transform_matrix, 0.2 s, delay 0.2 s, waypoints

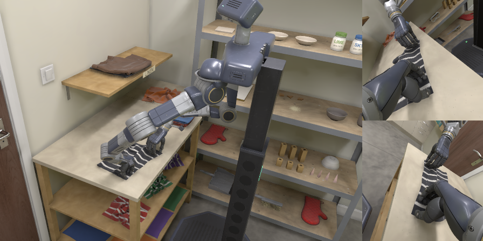R 387 22 816, 2 4 -100, 36 93 5, 26, tips 15 19 125, 21 60 126, 4 61 125, -13 62 122, -28 64 109. L 433 245 816, 0 -4 -100, 8 100 -4, 26, tips 16 -21 124, 21 -63 125, 4 -62 125, -12 -62 122, -28 -67 110. Base. Camera -207 1265 1837, 30 -81 -50, -92 -39 7
right matrix: -0.931 0.364 0.022 0.387 0.364 0.930 0.042 0.022 -0.006 0.047 -0.999 0.816; gripper: 0.026; thumb: 0.015 0.019 0.125; index: 0.021 0.060 0.126; middle: 0.004 0.061 0.125; ring: -0.013 0.062 0.122; little: -0.028 0.064 0.109
left matrix: -0.997 0.076 -0.005 0.433 0.076 0.996 -0.037 0.245 0.002 -0.037 -0.999 0.816; gripper: 0.026; thumb: 0.016 -0.021 0.124; index: 0.021 -0.063 0.125; middle: 0.004 -0.062 0.125; ring: -0.012 -0.062 0.122; little: -0.028 -0.067 0.110
base: 0.000 0.000 0.000

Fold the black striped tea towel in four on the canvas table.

right matrix: -0.931 0.364 0.020 0.387 0.364 0.930 0.041 0.022 -0.003 0.046 -0.999 0.811; gripper: 0.020; thumb: 0.014 0.021 0.125; index: 0.021 0.054 0.126; middle: 0.004 0.056 0.125; ring: -0.013 0.057 0.122; little: -0.028 0.059 0.109
left matrix: -0.997 0.079 -0.007 0.433 0.080 0.996 -0.051 0.244 0.003 -0.051 -0.999 0.812; gripper: 0.022; thumb: 0.015 -0.021 0.124; index: 0.021 -0.058 0.125; middle: 0.004 -0.057 0.125; ring: -0.012 -0.057 0.122; little: -0.028 -0.061 0.110
